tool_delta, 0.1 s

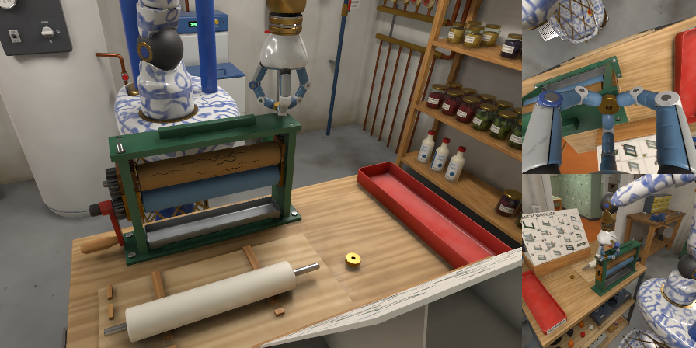R 45 274 660, 0 100 0, 89 0 -45, 23, tips 0 -20 131, 17 10 131, -18 9 132. Base. Camera 519, 1 54 84, 100 -2 0

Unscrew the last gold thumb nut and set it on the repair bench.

R500500499500500448485t500510494i485491489m516492489 B500500500
